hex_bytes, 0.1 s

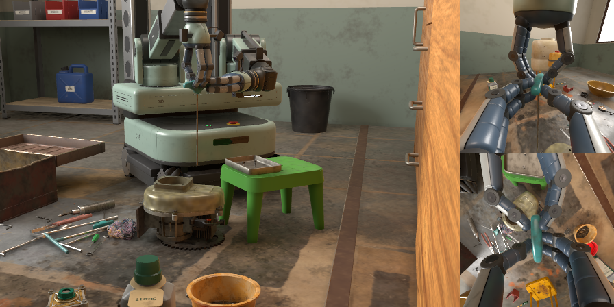R -88 124 1469, 0 100 -1, 62 0 -79, 10, tips 0 -14 145, 12 13 146, -12 12 147. L -59 135 1496, -67 0 -74, -74 1 67, 7, tips 0 13 145, 12 -13 148, -12 -9 146. Camera 585, 0 21 98, 100 0 0

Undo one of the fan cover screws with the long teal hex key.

800800800800800800FFF800800800800800800800800800800800800800800800BD580088D7FA80077F7F48007817FA
